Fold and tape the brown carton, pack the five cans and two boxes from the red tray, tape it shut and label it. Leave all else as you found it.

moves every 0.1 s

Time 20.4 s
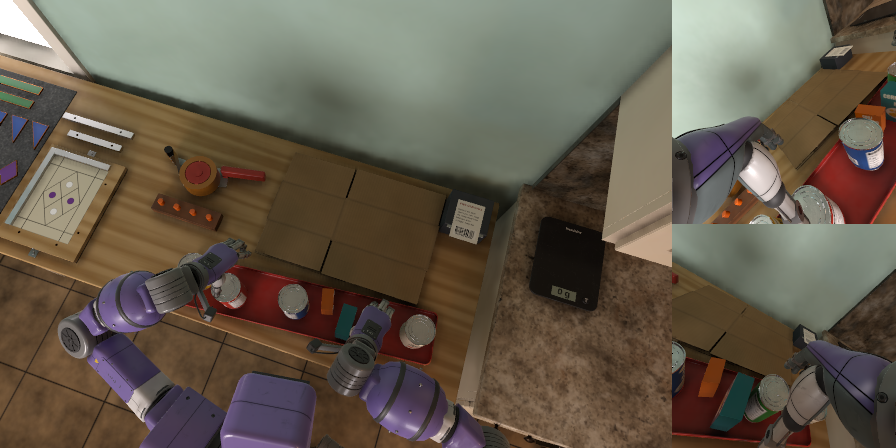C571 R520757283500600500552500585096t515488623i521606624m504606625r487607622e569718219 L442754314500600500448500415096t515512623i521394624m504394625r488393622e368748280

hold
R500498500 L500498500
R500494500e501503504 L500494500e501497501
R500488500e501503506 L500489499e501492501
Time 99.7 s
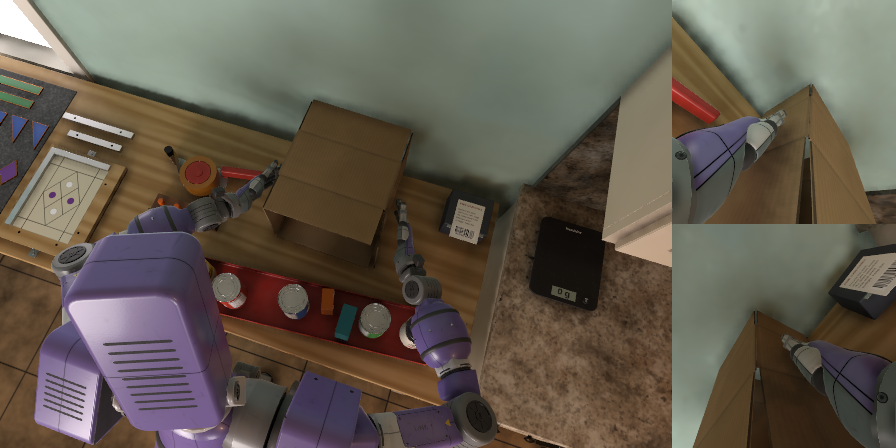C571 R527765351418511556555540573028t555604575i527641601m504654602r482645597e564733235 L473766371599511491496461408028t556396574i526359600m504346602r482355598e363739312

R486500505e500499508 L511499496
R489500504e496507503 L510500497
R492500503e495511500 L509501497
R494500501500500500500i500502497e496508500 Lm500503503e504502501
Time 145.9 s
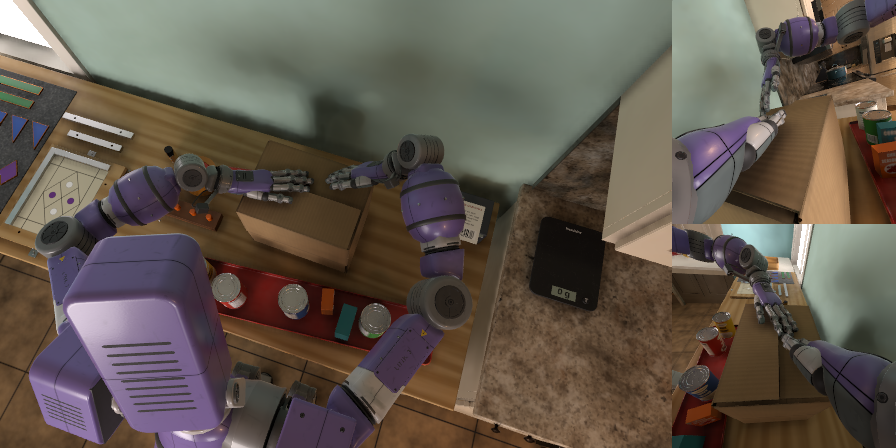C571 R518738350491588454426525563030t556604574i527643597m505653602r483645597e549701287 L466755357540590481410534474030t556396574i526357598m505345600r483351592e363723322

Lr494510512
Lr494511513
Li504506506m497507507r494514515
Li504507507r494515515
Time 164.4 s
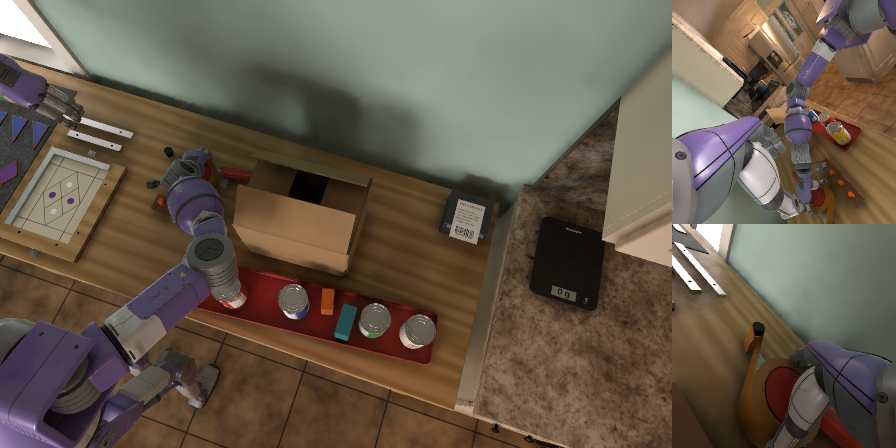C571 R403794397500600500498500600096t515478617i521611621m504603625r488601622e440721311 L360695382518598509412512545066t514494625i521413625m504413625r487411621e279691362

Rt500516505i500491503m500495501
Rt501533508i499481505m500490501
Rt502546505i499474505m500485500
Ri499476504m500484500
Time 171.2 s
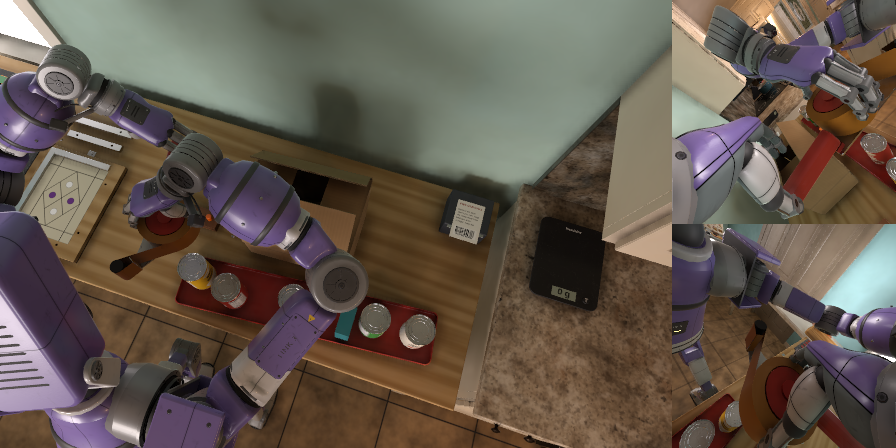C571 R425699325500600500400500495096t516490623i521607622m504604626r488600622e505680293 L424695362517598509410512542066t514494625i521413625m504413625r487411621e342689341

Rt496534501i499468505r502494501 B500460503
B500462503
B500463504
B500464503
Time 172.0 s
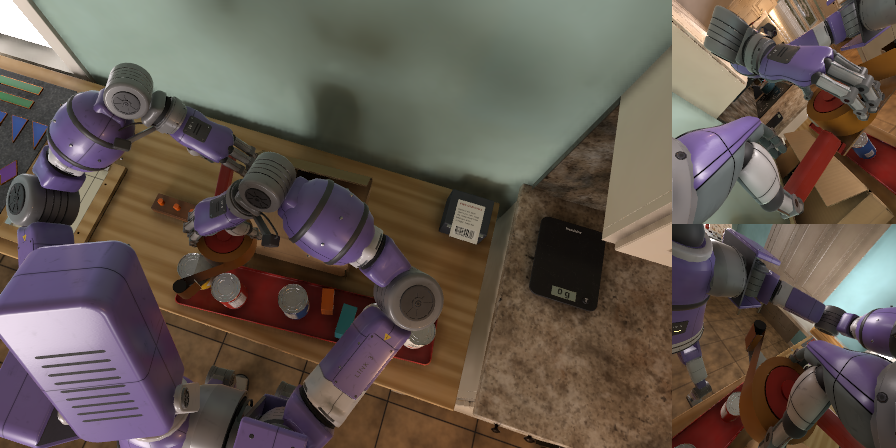C571 R453699317500600500400500493096t515487622i522608622m505605626r488600622e533680286 L451695353517598509409512540066t514494625i521413625m504413625r487411621e369689331

B500474502
B500476502
B500479502
B500481501
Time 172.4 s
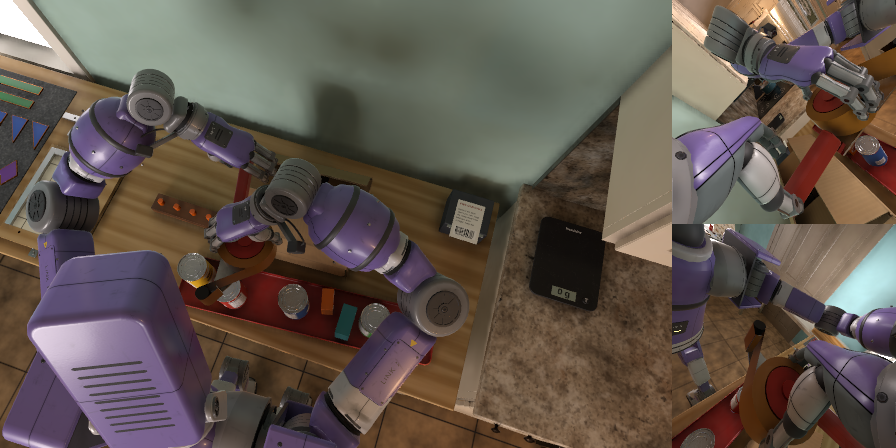C571 R462699314500600500400500492096t514490623i522607622m505604626r488600622e543680284 L460695351517598510409512540066t514494625i521413625m504413625r487411621e378689328

B500485501
R499499500t499535501i497468505r501495501 B500487501
B500490501
B500494501
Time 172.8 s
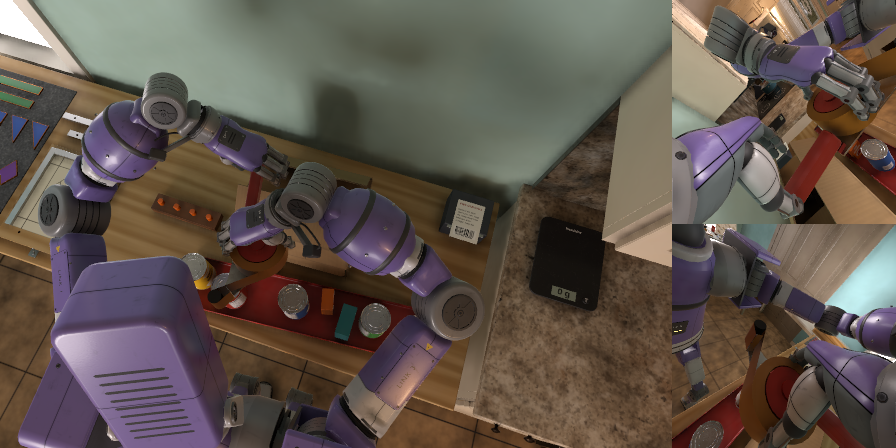C571 R467699313500600500400500492096t515488623i522608622m505605626r488601622e548680282 L465695349517598510409512540066t514494625i521413625m504413625r487411621e384689326

B500497500
hold
hold
hold
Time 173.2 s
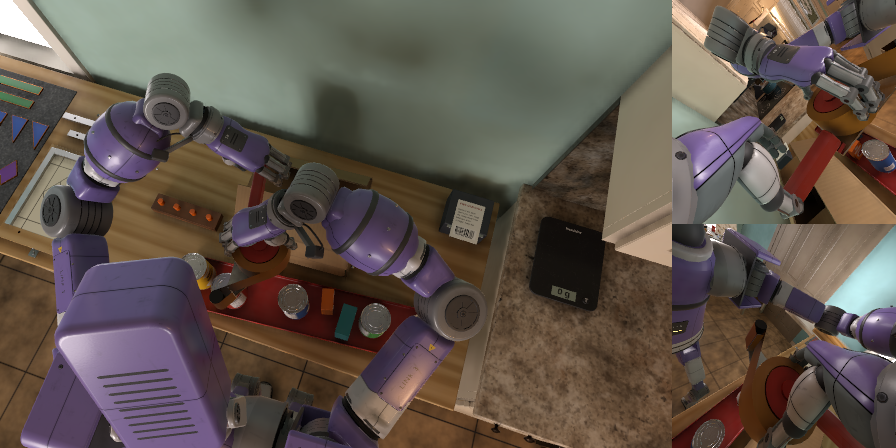C571 R468699313500600500400500492096t516490623i521608622m505604626r488600623e549680282 L466695349517598510409512540066t514494625i521413625m504413625r487411621e384689326

hold
Ri498466505m501475500 L500502500
L499515499498500501500
L498529498497501502500
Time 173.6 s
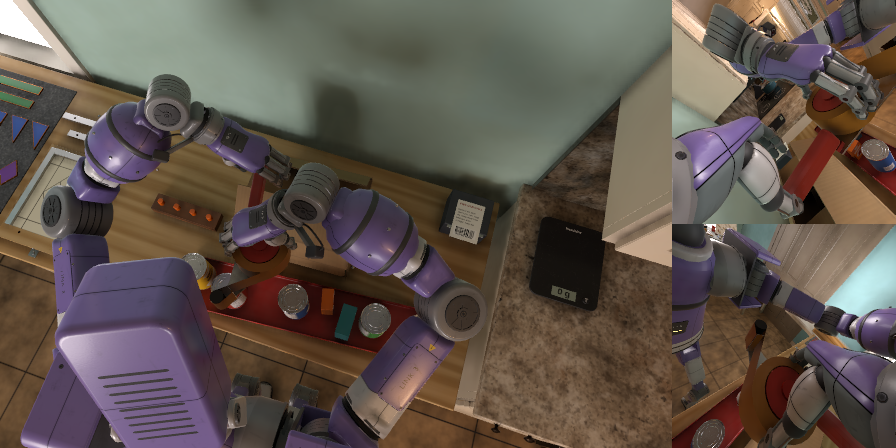C571 R468699313500600500400500492096t516489623i521608622m505605626r488600623e549680282 L466697349517598509409512540066t514494625i521413625m504413625r487411621e384691326

L498534498496501503500
L498532498
L499526499498500501500
L499522499
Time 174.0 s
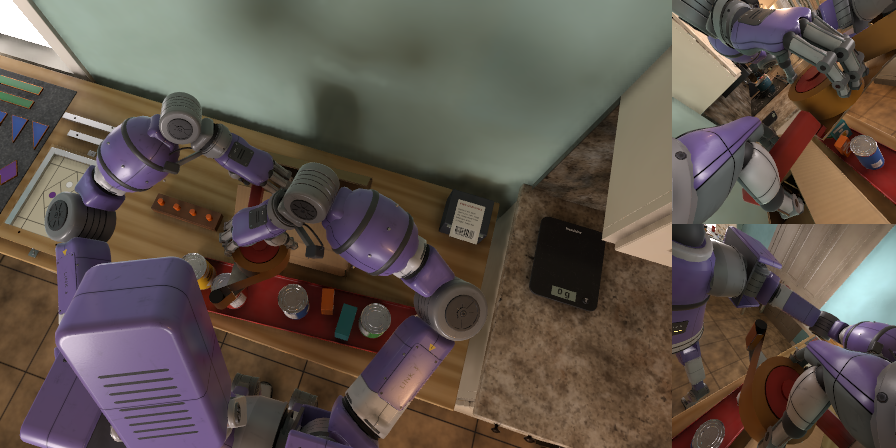C571 R468699313500600500400500492096t516488623i521608622m505605626r488601623e549680282 L465710348514599505409511540066t514494625i521413625m504413625r487411621e382698326

L500519500
L500517500
L500511500e497502499
hold
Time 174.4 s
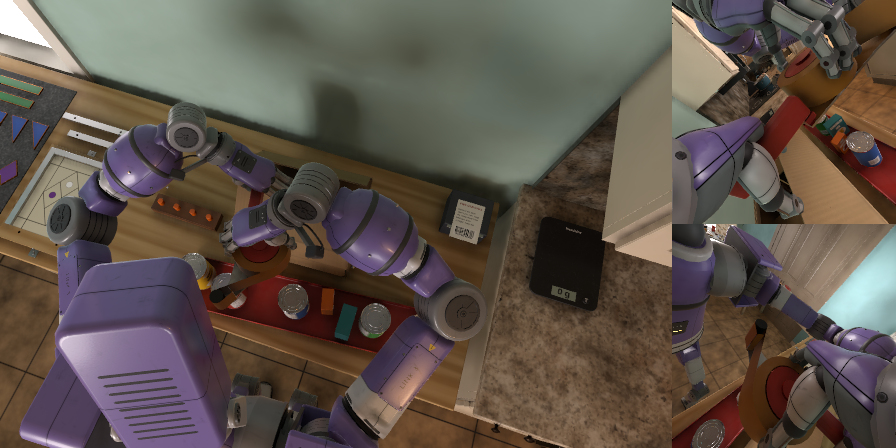C571 R468699313500600500400500492096t516490623i521608622m505604626r488600623e549680282 L465717348514599504409511540066t514494625i521413625m504413625r487411621e380701325

hold
hold
Lt510494500i500507500m500507500r500508500
Lt520479499i500514501m500512501r499514501
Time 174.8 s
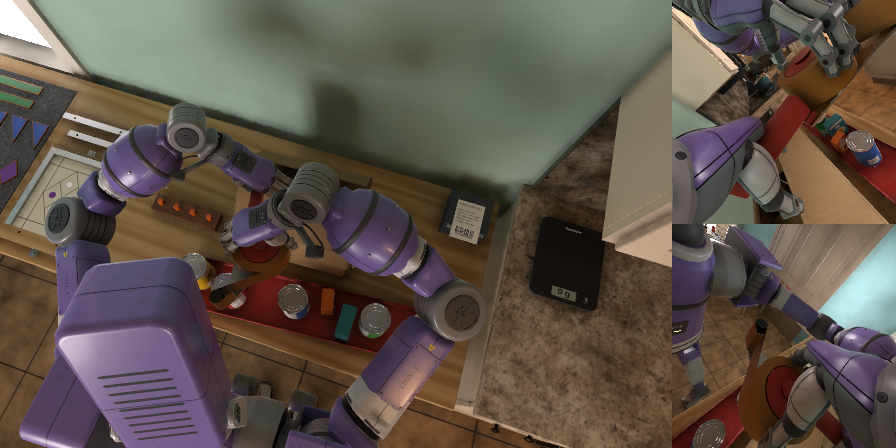C571 R468699313500600500400500492096t516488623i521608622m505605626r488600623e549680282 L465717348514599504409511540064t517493625i521414625m504414625r487413621e380701325

Lt519471498i502515500m499514499r498516499
Lt514461490i501519497m500518495r499518496
Lt505459481i501518496m501517494r501517495
Lt500462476i499518495m501517493r502517494
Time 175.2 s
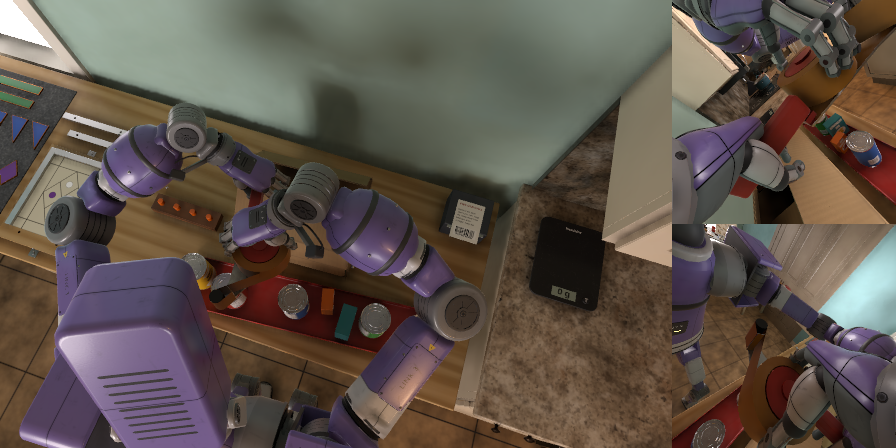C571 R468699313500600500400500492096t516489623i521608622m505605626r488600623e549680282 L465717348514599504409511540009t537458620i522434624m504432622r486433619e380701325

Lt497468473i499517493m501516492r502516492
Lt497477477i498516492m501515491r502515491
Lt493479473i498516491m501514489r502514490
Lt493480474i498515490m500513488r502513489
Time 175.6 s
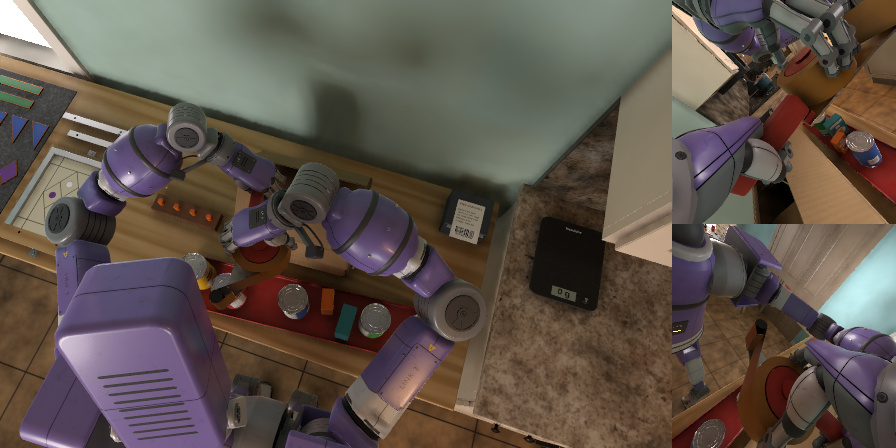C571 R468699313500600500400500492096t517490623i521608622m505604627r488600623e549680282 L465717348514599504409511540000t536430601i521452617m506453612r489454609e380701325

Li498514490m500511488r502511489
Rt495536501i499466505m500475499r501496501 Lm500510487r501510488
R500499500t495528502i500474505m500482500r501497500 L500500500501501500500i499510493m500509487r501509487
Rt498510502i500491503m500493501r500499500 Li499509494m500507486r501508487
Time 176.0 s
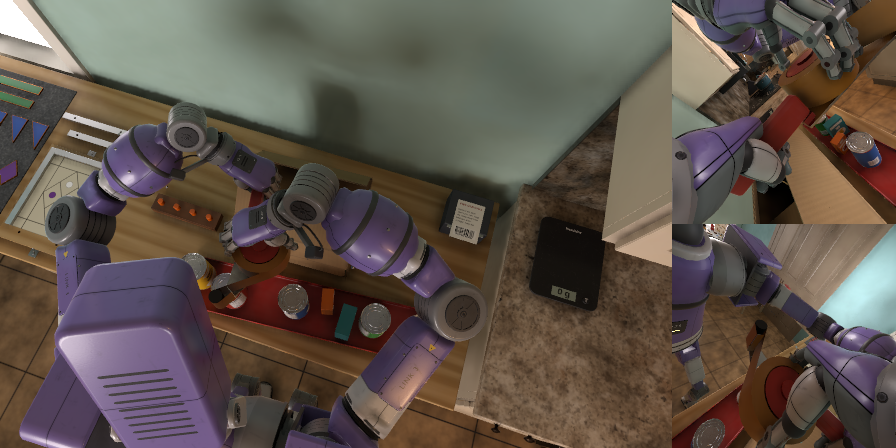C571 R468699313500600500400500493096t517488623i521608622m504605626r487600623e549680282 L465717348513599503409511539000t533429601i520457613m505469594r491470592e380701325

Rt500500501i499500500m501500500r500501500
Rt500499500i499502499m500502499r500502500 Lt500482477m500501492r501505487
R500499500t500499500i499504498m500503499r500502500 L500500499i499510493m500499494r501505486
Rt500499500i500504498m500503498r500503500 Li499511492m500498495r501504486
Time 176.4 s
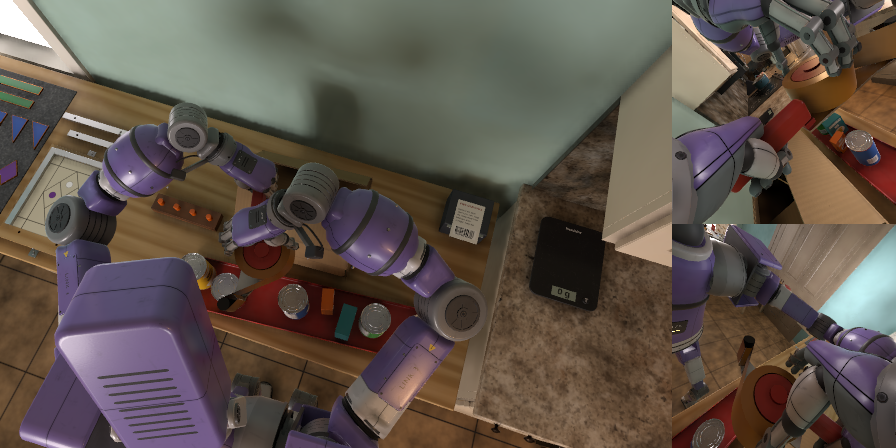C571 R468699313500600500400500492096t517486622i521610621m504606626r487602623e549680282 L465718348513599505409510540000t534427598i520456613m505472581r492476577e380701325

Rt500495498i500506496m500506496r500507497 Li499511492m500498495r500500491
Rt499489494i500511493m500511494r500511495 Lm500498495r500498495
Rt498492495i500509494m500508495r500511494 Lm500498495
Rt498496497i500504498r500508496
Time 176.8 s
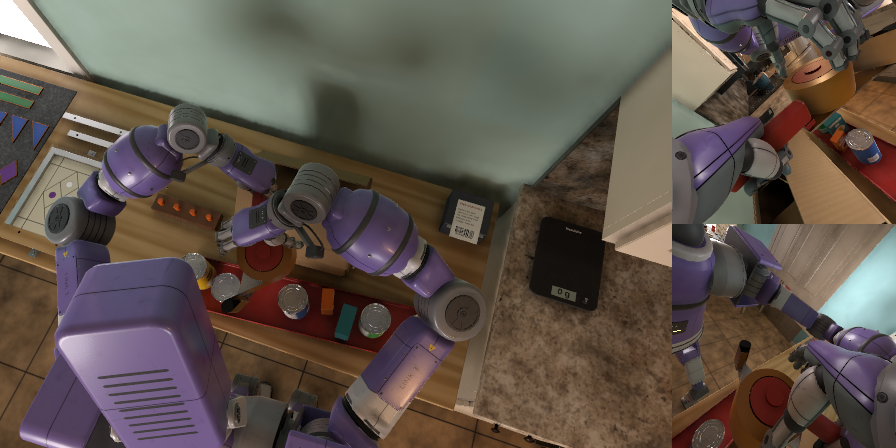C571 R468699313500600500400500492096t516476618i521620615m504616620r487613618e549680282 L465718348513599506409510540000t534427597i520457612m505470576r492476572e380701325

Ri500499501 Lt502483478m500497495
Rt499501500i500497503
Ri500496503
hold
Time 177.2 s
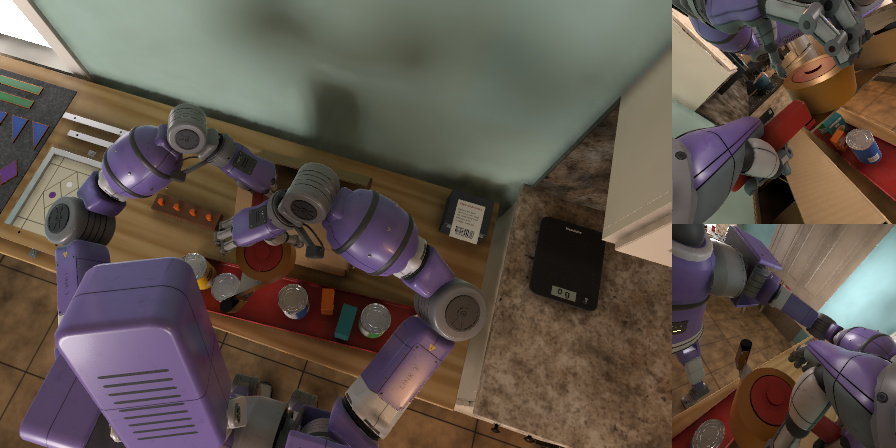C571 R468699313500600500400500492096t515477618i521618617m504617619r487616616e549680282 L465717348513599506409510540000t535427596i520458611m505469575r492476572e380701325

Lt500484479
hold
hold
R499482499500501500500 L500498502499500499500
R497467497500503499500 L502495507501500498500
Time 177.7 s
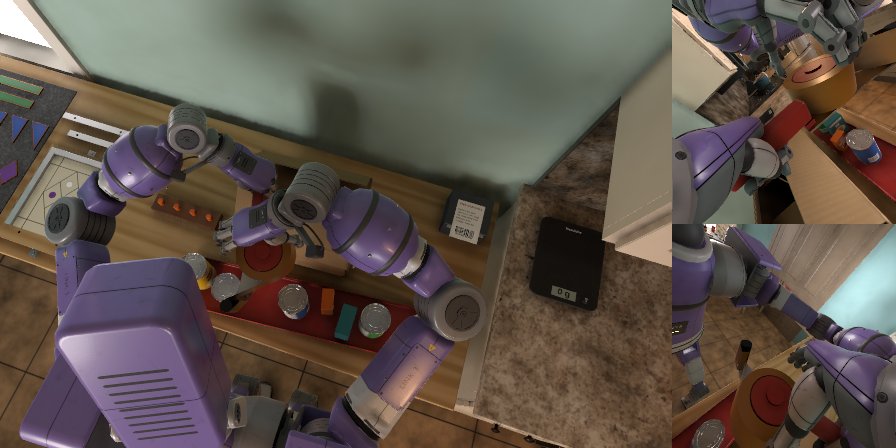C571 R468698313500600500400500492096t515477618i521616618m504617619r487616616e548679282 L465717348513599506409510540000t535427596i520458611m505468575r492476572e380701325

R491479492500508497500 L507486519505499494500
R487504489500514496500 L511477531510499490500
R488519488501517496500 L511468538513499488500
R491521489501518496500e506491491 L509463538514498487500
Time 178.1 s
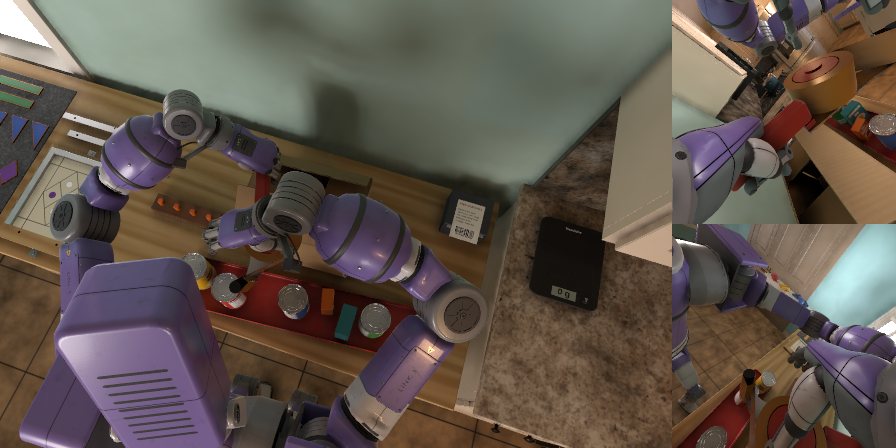C571 R464694309505600500401505510096t515477618i521616618m504617619r487616616e547673281 L469709361525595520410515541000t535427596i520458611m505468575r492476572e384699326

R493522490501518497500e505489490 L505460535514498488500
R495522492502518497500e506491491 L501459531514498489500
R499522495502518498500 L497456529514497489500e502484500
R502522498502518498500 L495455528515496490500
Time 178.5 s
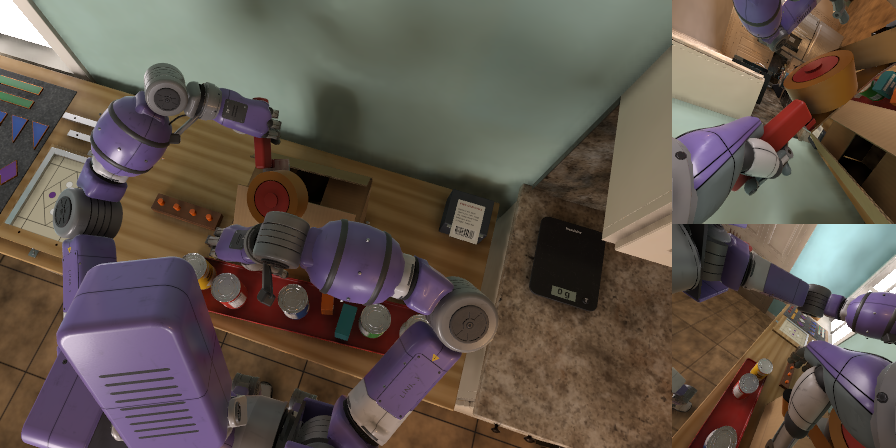C571 R462704306510600500407509536096t515477618i521616618m504617619r487616616e550669277 L471692375539583541412520543000t535427596i520458611m505468575r492475572e386694327

R505521502502518499500 L492453525516496490500
R508522505502518500500 L490456521515496491500
R511521510503519500500 L487452518516495490500
R514520515504520500500 L484452515517494491500
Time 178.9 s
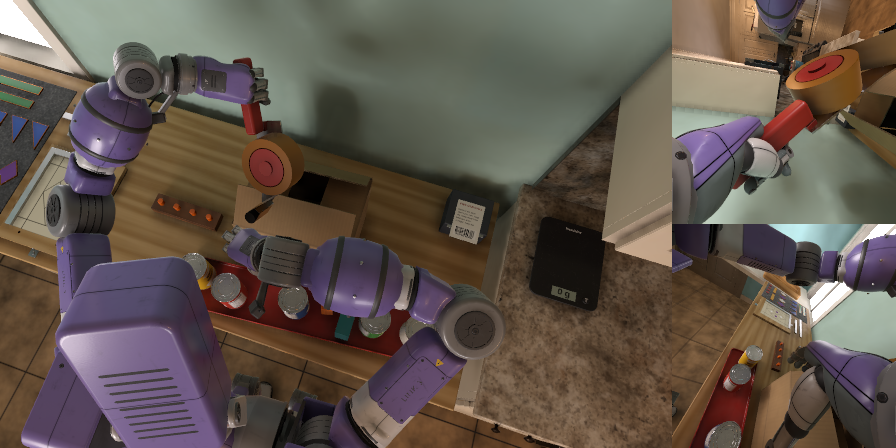C571 R465713308511599501420508560096t515477618i521616618m504617619r487616616e552669274 L467672386546563562412522543000t536427595i520459611m505468573r492475571e386689326

R517518522505521501500 L480454510518494491500e485492495
R520517529505522501500 L476454506519493491500e480494493
R523514537506521502500 L475460499519492491500
R524511543506520502500 L475467493518492492500
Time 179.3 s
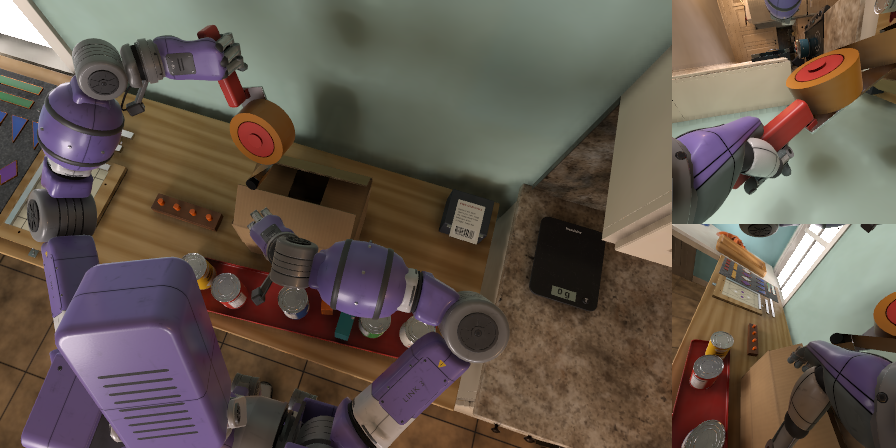C571 R473720320510599505442502581096t515477618i521616618m504617619r487616616e554672273 L458652389545537581411521540000t536426595i520459611m505468573r492475571e378687324

R526508548506519503500 L475476489516491493500
R524503549506516503500e501508503 L477483485514492494500
R523499549506514503500e497504505 L479490482513493495500
R520497546505513503500 L482495481511493496500
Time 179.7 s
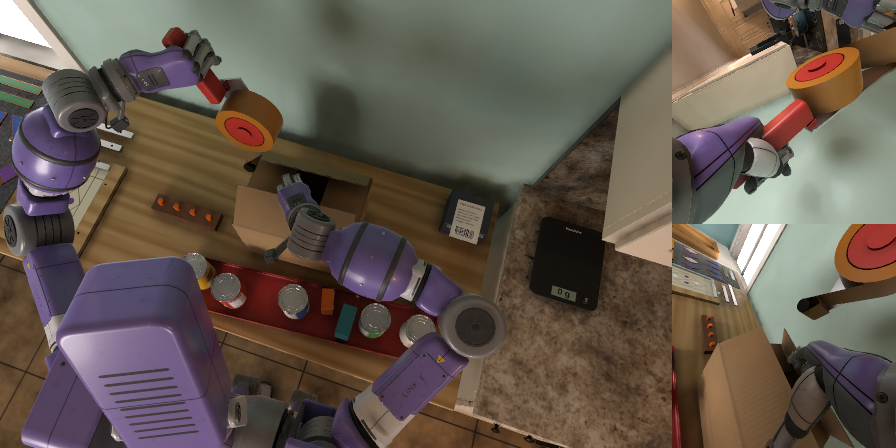C571 R483722340507599510463493593096t515477618i521616618m504617619r487616616e555676275 L448644384537513592408519534000t536426595i520459611m505468574r492475572e366692319

R513497530504508501500 L488497487506496497500
R504499511502503500500 L496499495
hold
hold
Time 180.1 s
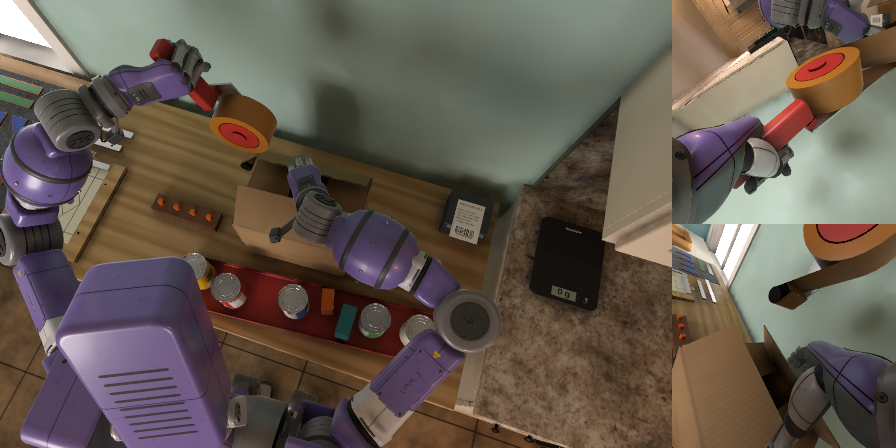C571 R487721348506599513471490595096t515477618i521616618m504617619r487616616e554677276 L445643381534506594407519532000t536426595i520459611m505468574r492474572e362693316

hold
R500500500
Rt505503501i500501499
Rt534525505i502508495m500505500r500503499
Rt558557495i503515491m500517496r499511495
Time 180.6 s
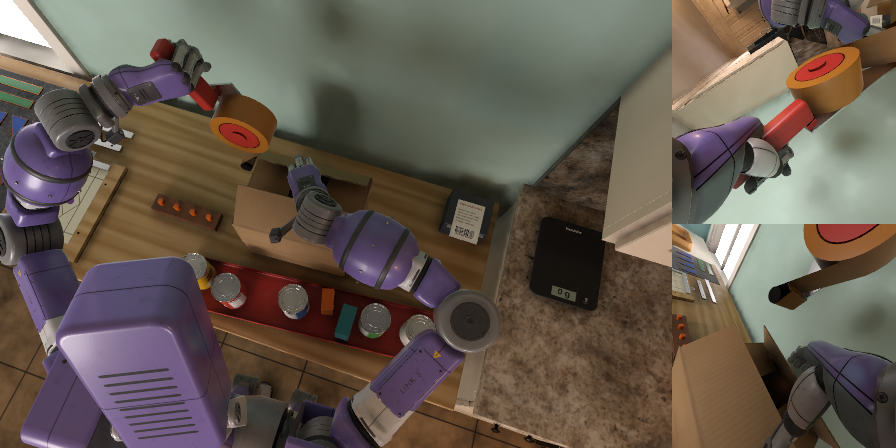C571 R487721348506599513470490595096t525483620i521618617m504618619r487617616e554677276 L445643381534506594407519532000t536426595i520459611m505468574r492474572e362693316

Rt556585474i505521484m500526490r497517491 L500500500498500499500
Rt519595456i504517486m500529484r496518489
Rt486573461i503511490m500519487r496516488
Ri501506494r498511490
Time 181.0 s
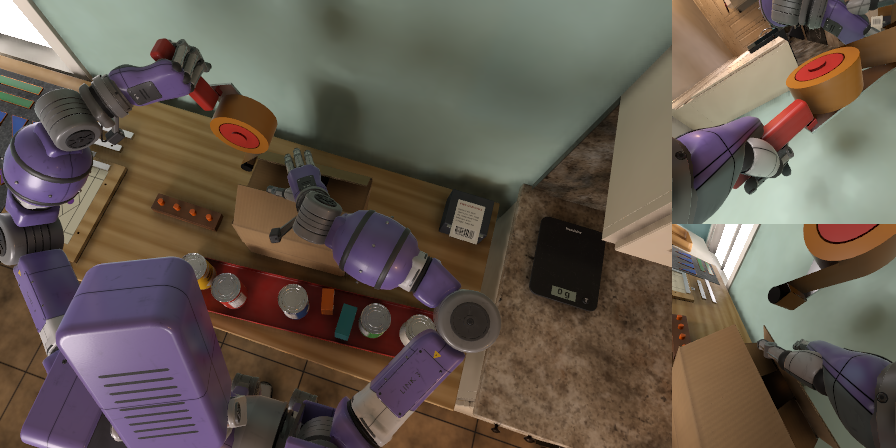C571 R487721348506599513470490595043t575587582i526641600m504651604r483639604e554677276 L445643381534507594407519532000t536426595i520459611m505468574r492474572e362693316

Rt483515494
Rt490505499m500501499
R500510499r500501499 L505500498499499497500
R500528498t497502499 L515501497499499495500
